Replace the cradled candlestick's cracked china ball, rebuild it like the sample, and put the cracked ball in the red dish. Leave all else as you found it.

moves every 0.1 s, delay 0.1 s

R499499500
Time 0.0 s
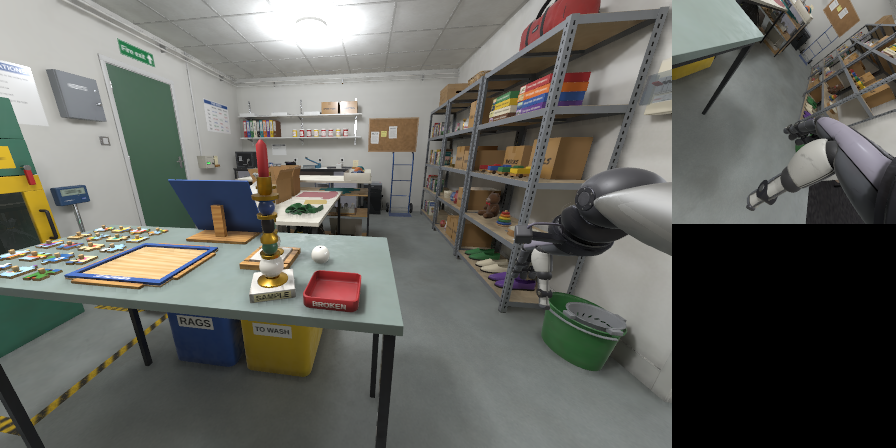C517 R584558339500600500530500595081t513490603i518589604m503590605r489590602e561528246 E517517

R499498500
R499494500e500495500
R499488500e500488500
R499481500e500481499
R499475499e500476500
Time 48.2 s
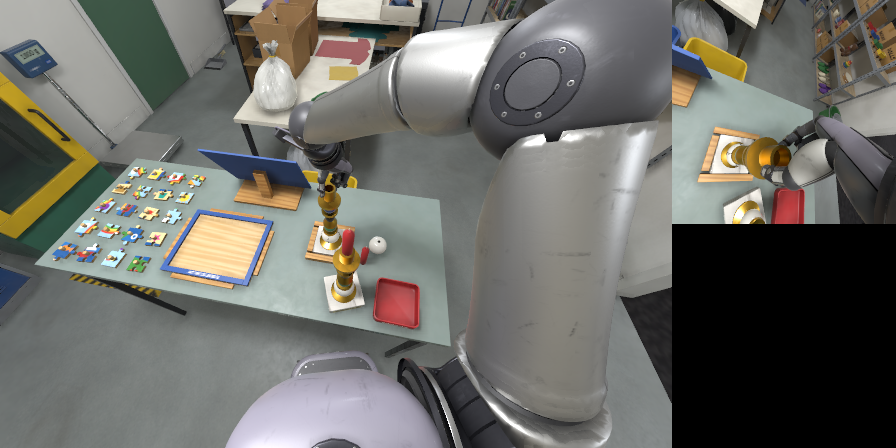C557 R494605341485596477554527579016t515519605i513558605m506537553r492535548e535519284 E495557

R497499499500423501500
R497499499500423501500t498514496i502486496r499501499e555524516
R497499498500423500500
R498499498500423500500
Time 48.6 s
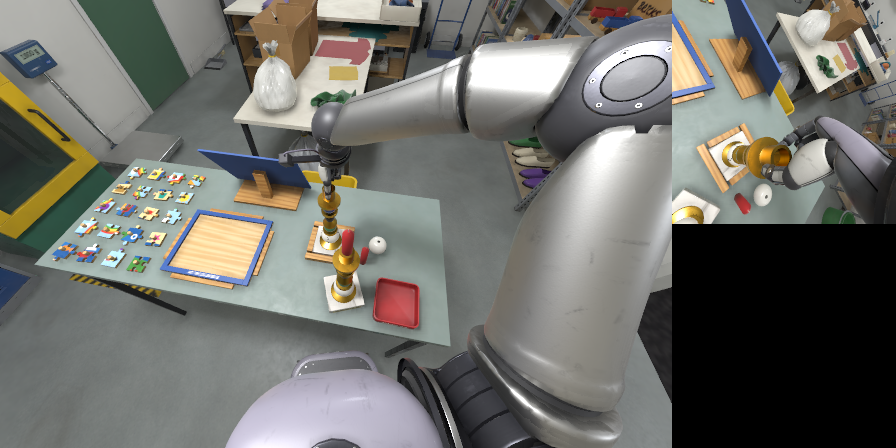C557 R494605340508596473476528593016t514520604i513559605m506538553r491536547e551525288 E495557

R498499498500423501500e541545521
R499499498500423501500
R499499497500423501500
R500499497500422501500e508542520
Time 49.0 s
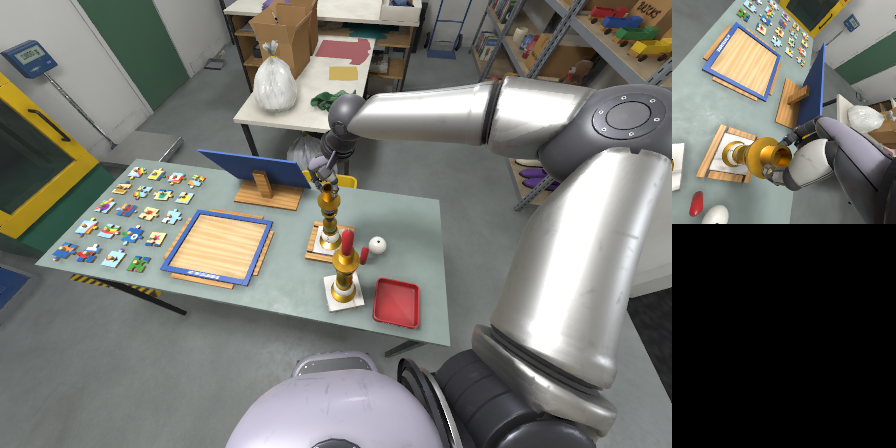C557 R493605340525596488414528543016t514520604i513559605m506538553r491536547e561539295 E495557

R500499497500422501500
R500499497499422500500
R501499496499422500500e480526518
R501500496499422500500e476521516
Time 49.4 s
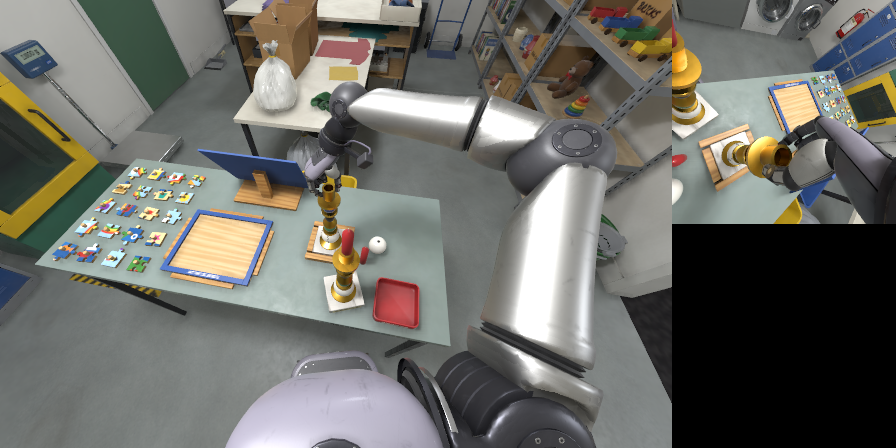C557 R494605340526596511411528464016t514520604i513560605m506538553r491536547e559549301 E495557

R501499497499422500500e473517514
R502499497499422500500
R502499498499422499500
R502499498500422499500
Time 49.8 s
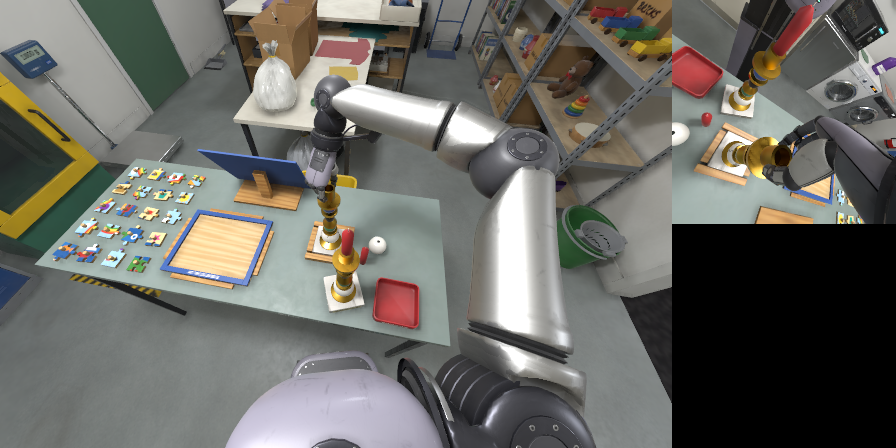C557 R494605340508596526469528409016t513520604i513559605m506538553r491536547e551553305 E495557

R502499499500422499500e480502504
R502499499500424499500
R502499499500426499500
R501499499500436499500
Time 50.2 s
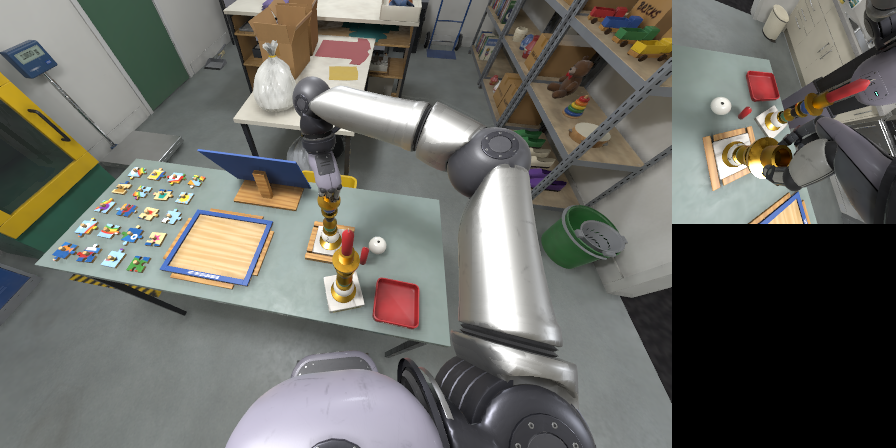C557 R494605340486596524547528416016t513520604i513559605m506538553r491536547e546553305 E495557

R501499499500450499500e499499500
R500499499500467500500
R500499499500482500500
R499499498500492500500
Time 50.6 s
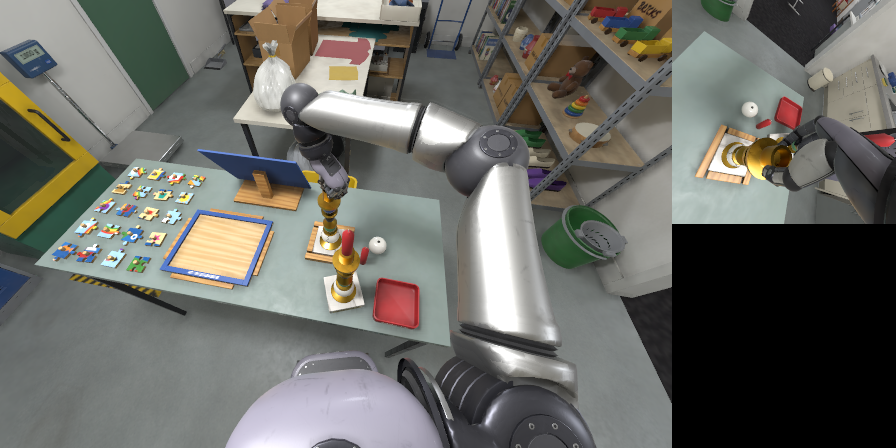C557 R494605340477596515579527446016t513519604i513558605m506538553r491536547e546553305 E495557

hold
R499499498
hold
hold
R499499498500507500500t500507499i501493499
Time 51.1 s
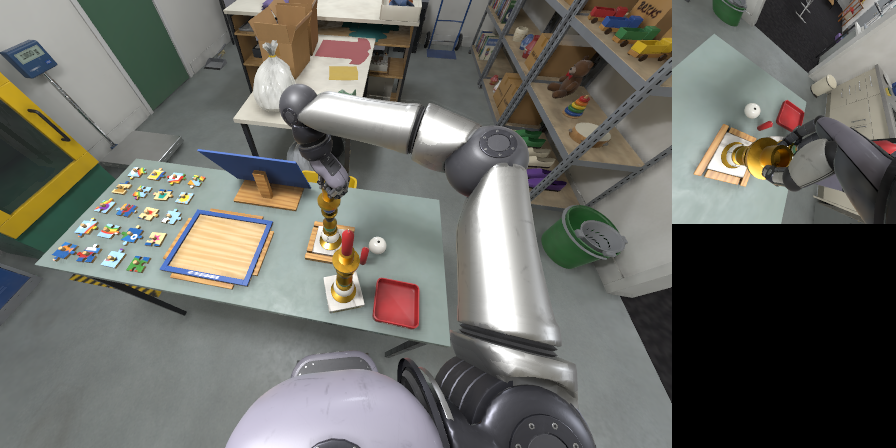C557 R494605340477596515581527447016t513519604i513558605m506538553r491536547e546553305 E495557

R499499497500517500500t500499500i500499500
R498499497501535500500t500498500i500501500
R497499497501551500500t500498500i500503500
R497499498501564500500t501497500i500504500e505503500
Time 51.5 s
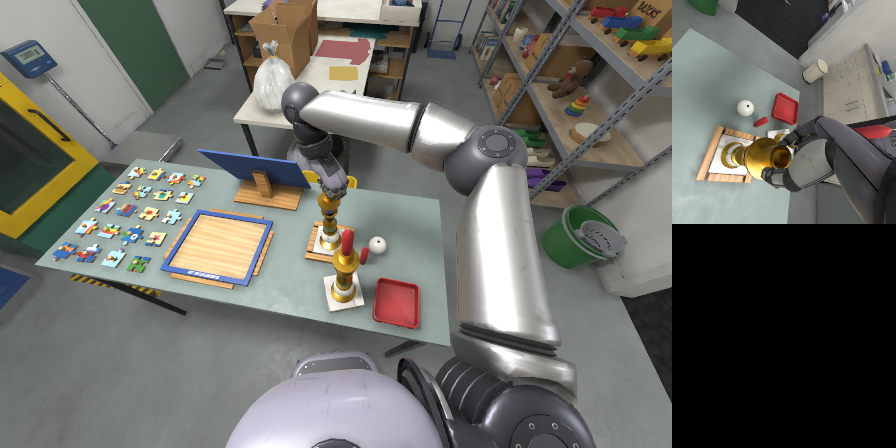C557 R494605340483596521561528426020t513516604i514560605m506538553r491536547e545553306 E495557

R497499498500572500500i500504500
R497499499500576500500t500497500
R496499499499577500500m500499504r500499504e520501496
R496499500500578501500i499501500m500500505r501498505e524498495
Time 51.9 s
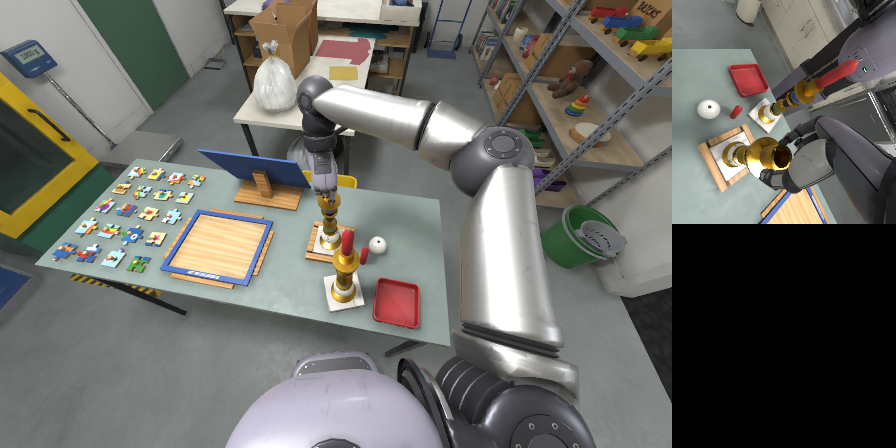C557 R494605340504596528489528405025t513514604i514564605m506537554r491536548e549553305 E495557

R496499500500578501500i499501500m500500505r501498506e528496492
R497499501500578501500m500500505r500499505
R497499501499577501500m500500504
R498498501499577501500i500501500m500499504r500500502
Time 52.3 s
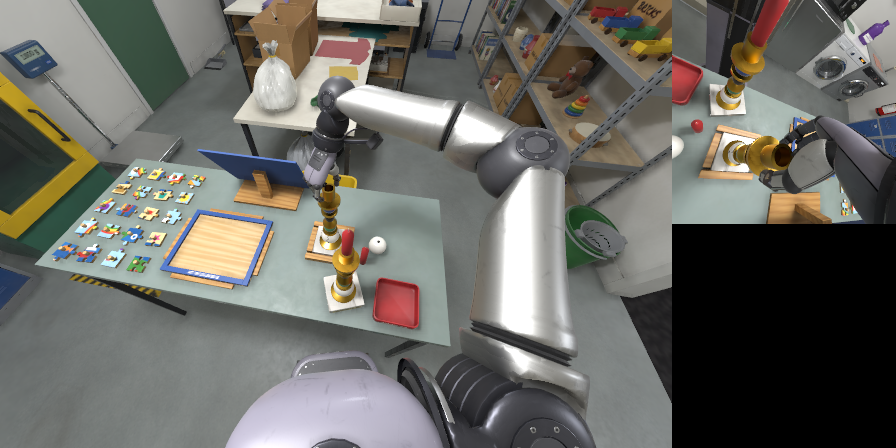C557 R494605340523596516421529446025t513513604i513565605m506537560r491534554e557551302 E495557

R498498502499577501500e520477483
R499499502500578501500
R499499502500578501500e506468481
R500499502500578501500
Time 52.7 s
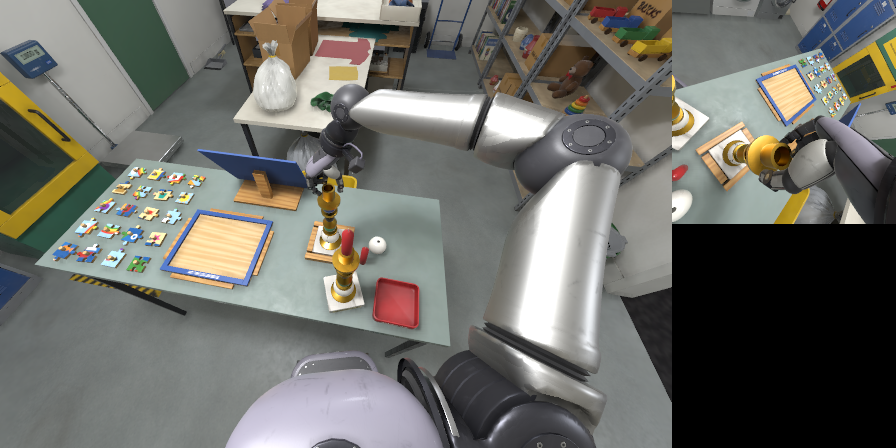C557 R494605340528596493407529525025t513513604i513566605m506536562r492534555e562542297 E495557

R500499502500577501500
R501499501501578501500e473456479
R502499501501578501500
R503498501501578500500
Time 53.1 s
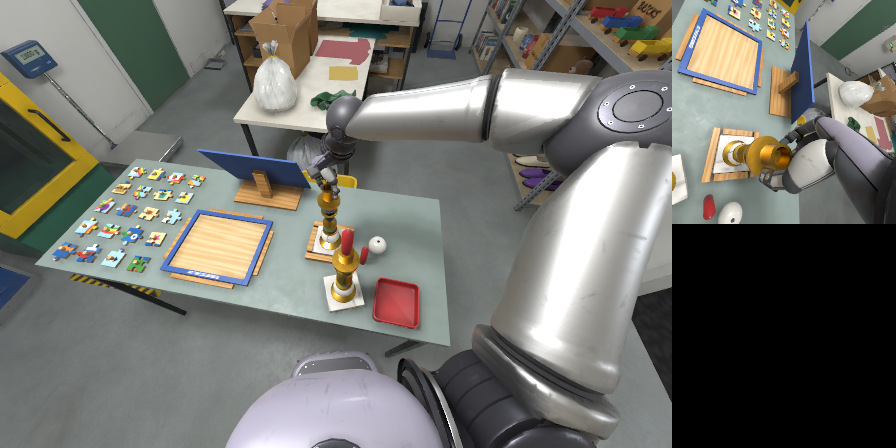C557 R494605340513596475457528586025t513513604i513566605m506536562r492534555e555529290 E495557

R503498501501578500500e451469482
R503498500501578500500
R503499499501578500500e450486489
R503499498501578499500
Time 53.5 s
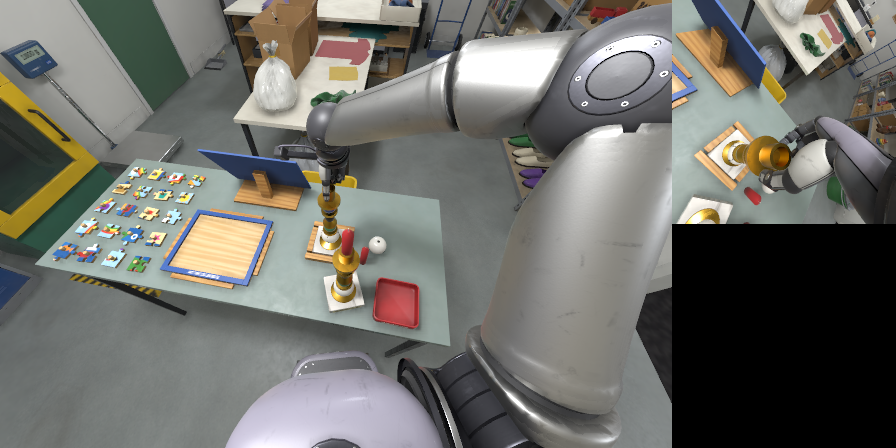C557 R494605341489596474537529589025t513513604i513566605m506536562r492534555e539520285 E495557

R502499497501578499500e456499496
R501499497501578499500
R500500496501578499500
R499500496500578500500e471512506
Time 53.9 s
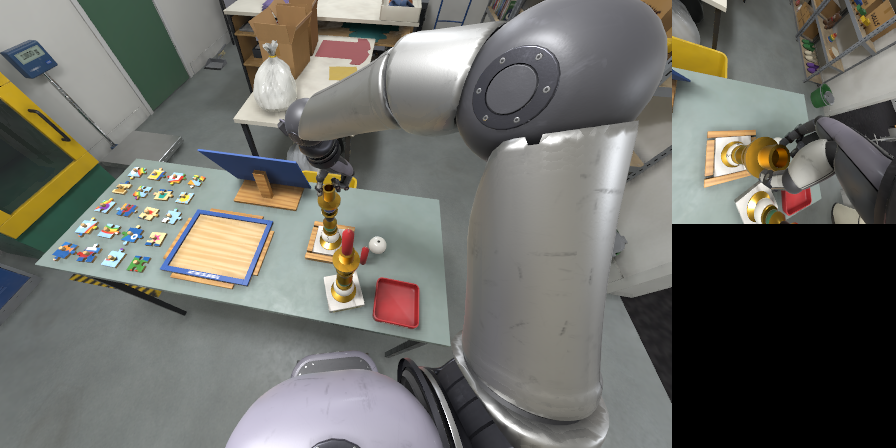C557 R495605340474596491591528530025t513513604i513566605m506536562r492534555e526520284 E495557

R499499495500577500500e478514509
R498499496500575500500e484514510
R498499496500570499500e488513509
R498499497500556499500e491511507
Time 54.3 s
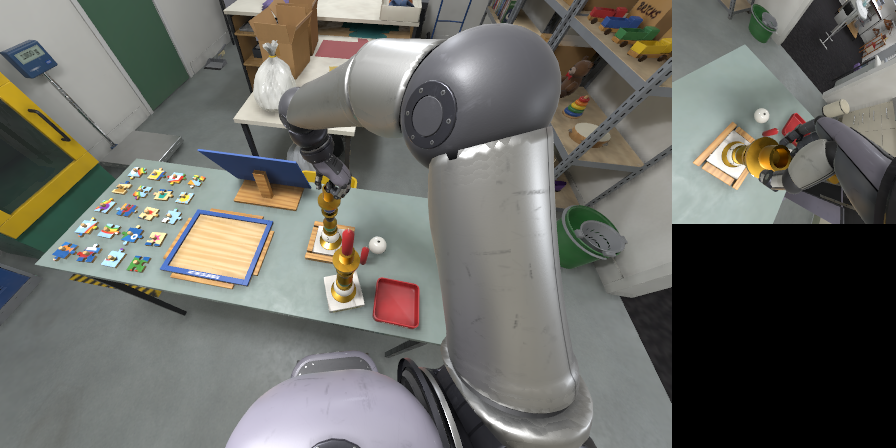C557 R494605340476596514583528452025t513513604i513566605m506536562r492534555e520525287 E495557

R498499498500541499500
R499500498500524500500
hold
hold
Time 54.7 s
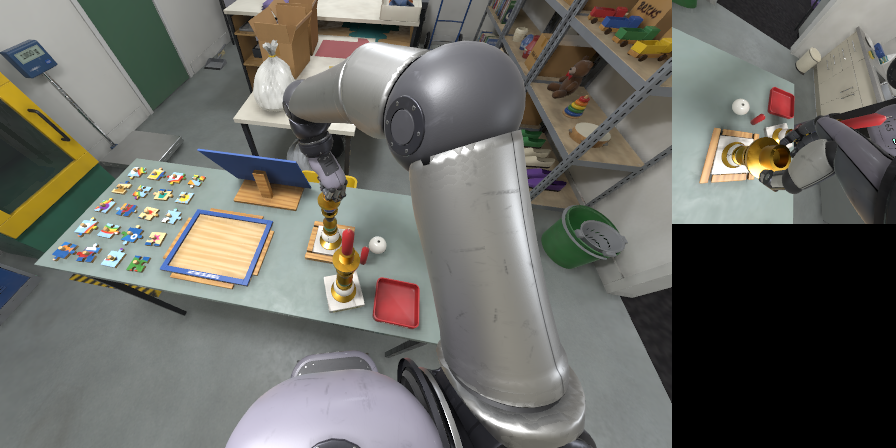C557 R494605340483596521561528426025t513513604i513566605m506536562r492534555e518526288 E495557

hold
hold
R499499499500500500500t499504500i500496500
Rt499512500i500488500
Ri500488500
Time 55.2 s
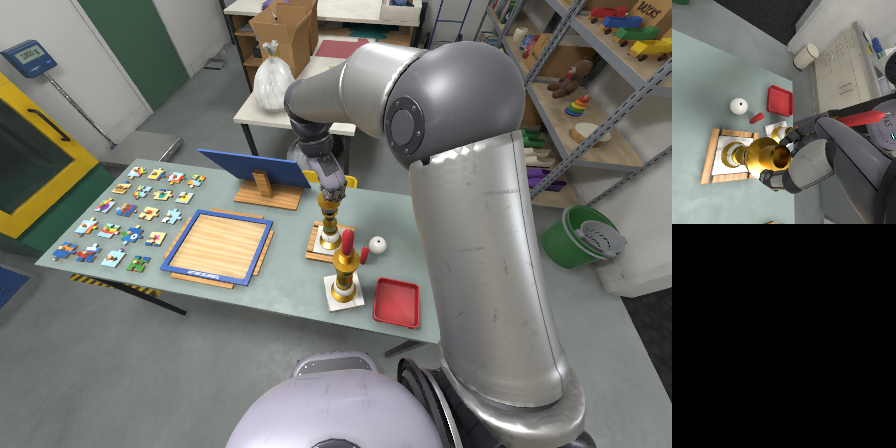C557 R494605340483596522560528425020t513516605i513562605m506536562r492534555e518526288 E495557

Rt500502500i500498500
Rt501506498i501495498m500500498r500500499
Rt502512497i502490497m500500497r500500497
R500500500500499500500t502514497i502488497
R500499500500493500500t501515497i501486497m500500497
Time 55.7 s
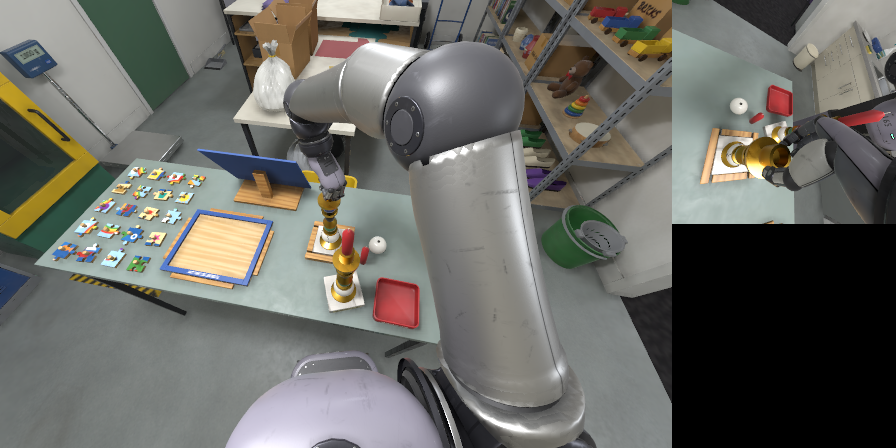C557 R494605340483596521560528425016t513519604i513559605m506536560r492534553e518526288 E495557

R501499500500483500500m500500497r500500498
R501499500500466500500r500500498
R501499501500449500500m500500497r500500498
R501499501500436500500
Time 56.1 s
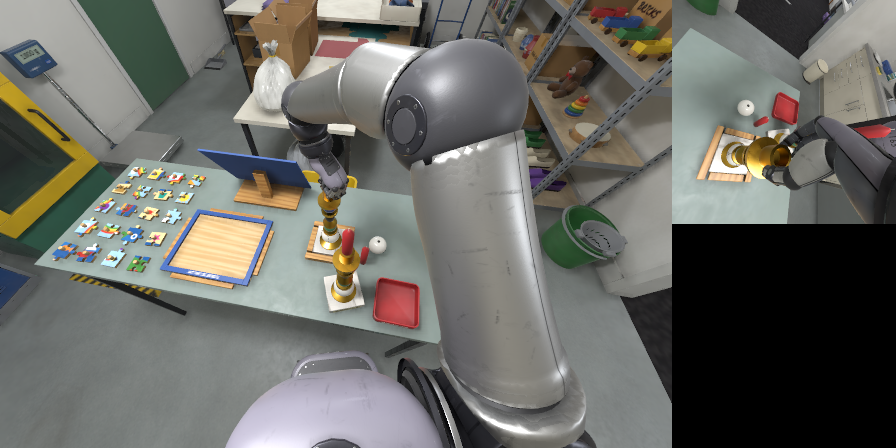C557 R494605340477596515580527447016t513519605i512559605m506536557r492534551e519525287 E495557

R501499502500428500500m500500497r500500498
R501499503500425500500e521485491
R500499503500423500500
R499499503500423500500m500501499r500501498e534489496
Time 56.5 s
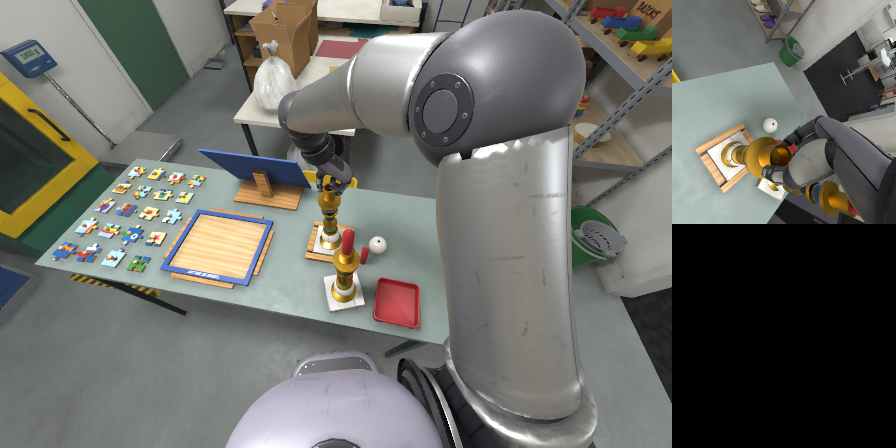C557 R495605341473596494594528520016t513519605i512558605m506536554r492534549e524521284 E495557

R498499502501422500500
R497499502501422500500e544497502
R497499501500422500500
R496499500500423500500t499515496i503487496m500501499r500501500
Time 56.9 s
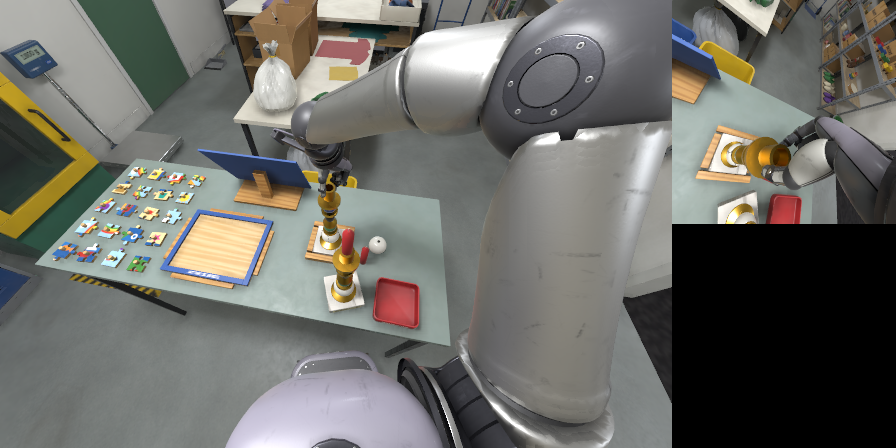C557 R494605341487596476546528584016t514519605i512559605m506537553r492535547e536519284 E495557

R496499500500423500500e554520514
R496499499500423501500e555529518
R496499499500423501500e552537521
R497499498500423500500e544542521
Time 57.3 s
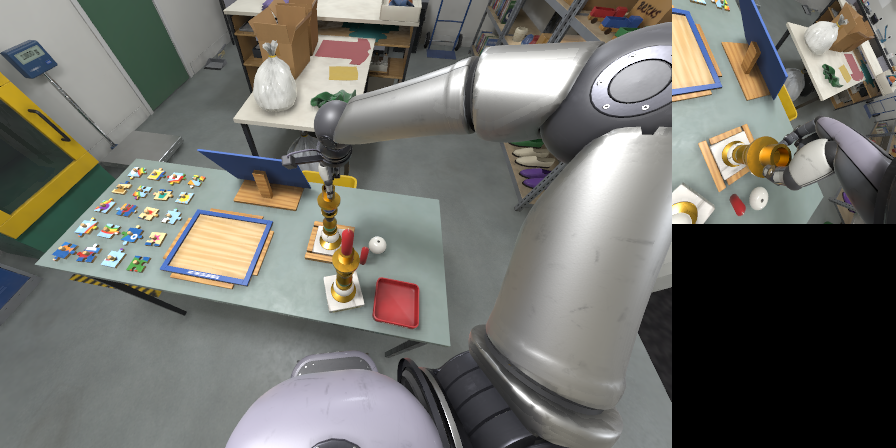C557 R493605340510596473467528590016t512520604i513560605m506538552r492536547e553527289 E495557

R497499497501422500500
R497499497501422500500
R498499497500422501500
R499499496500422501500e502538520
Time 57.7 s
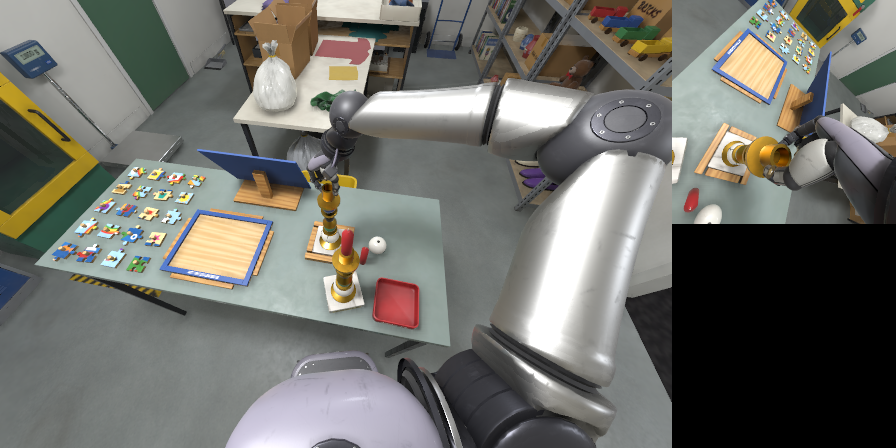C557 R493605340526596490410528534016t512520604i513559605m506538552r492536547e561540296 E495557

R499499496500422501500e493535520
R500499496500422500500e485529518
R500500495500422500500e478523517
R501500496500422500500e474516514
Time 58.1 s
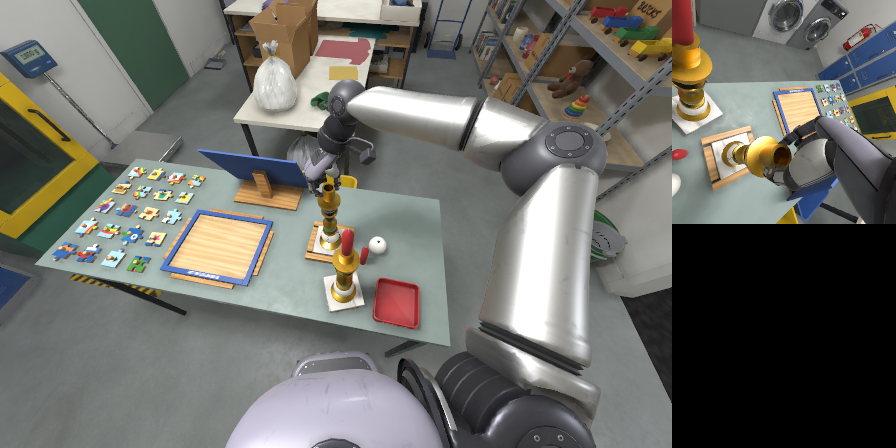C557 R494605340525596513415528455016t512520604i513560605m506538552r492536547e558550301 E495557

R501499496500422500500e473513512
R502499497500422500500
R502499497500422500500
R503499498500422499500
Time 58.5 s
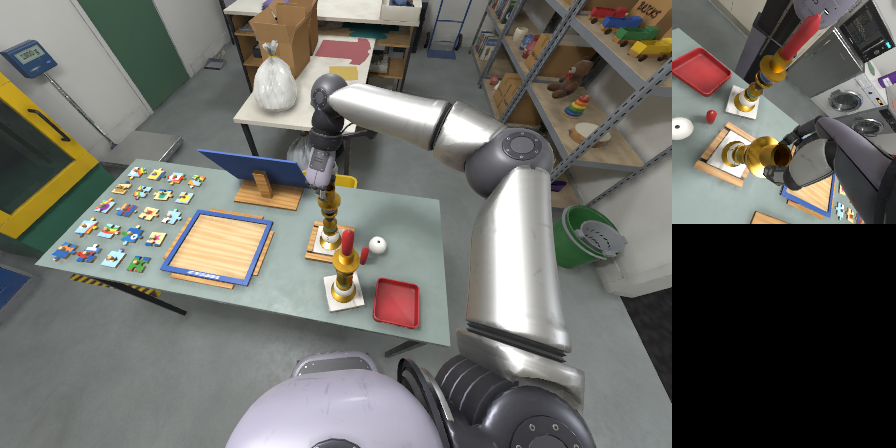C557 R494605340506596527478528406016t512520604i513560605m506538552r492536547e550553305 E495557

R503499498500422499500t502513497r500501499e483501503
R503499499500425499500
R503499500500430499500
R502499500500443499500
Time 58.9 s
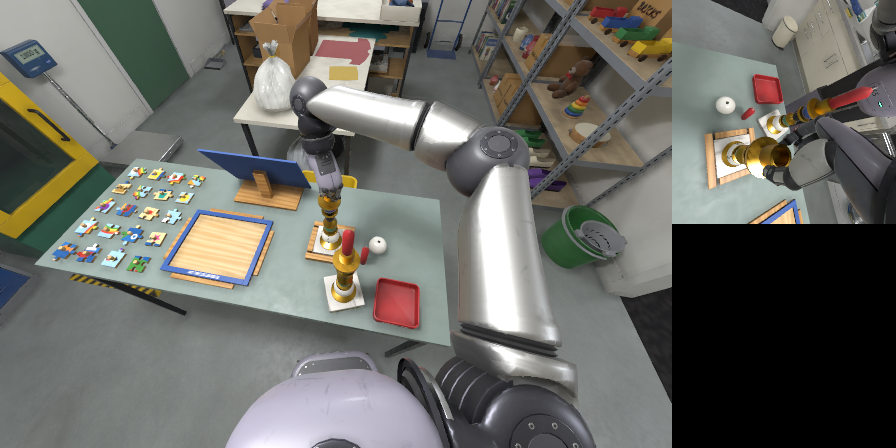C557 R494605340484596523555528421016t513520604i513559605m506538552r492536546e546553306 E495557

R501499500500458499500
R501499500500475500500
hold
R500499499500495500500
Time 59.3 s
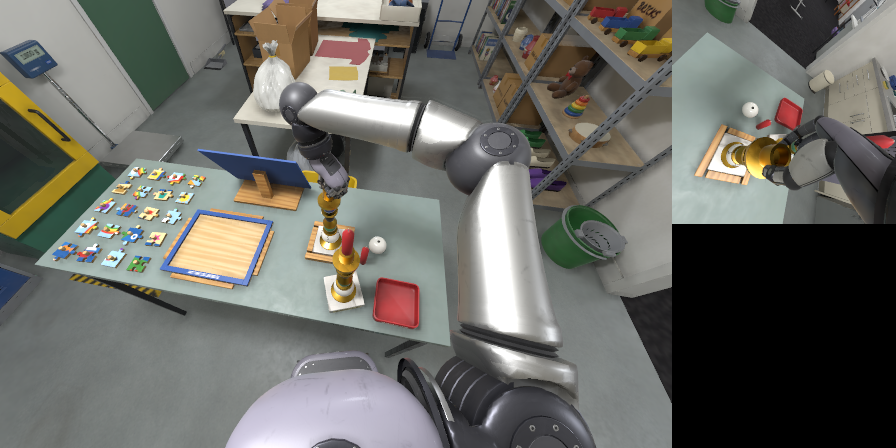C557 R494605340477596515579528446016t513520604i514559605m506538552r492536546e546552305 E495557

hold
hold
hold
R499500499500507500500t501511498i501490498e500504501
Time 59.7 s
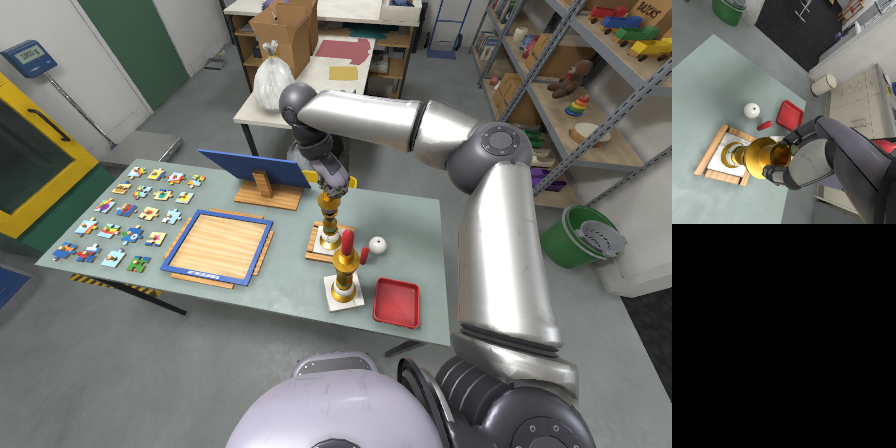C557 R494605340477596515580527447016t513520604i514559605m506538552r492536546e546552305 E495557

R499500499500517500500t500504499i500497499
R498500498500534500500t500499500i500501500
R498499498500549500500t500498500i500502500
R497499498500562500500t500497500i500503500e504505501
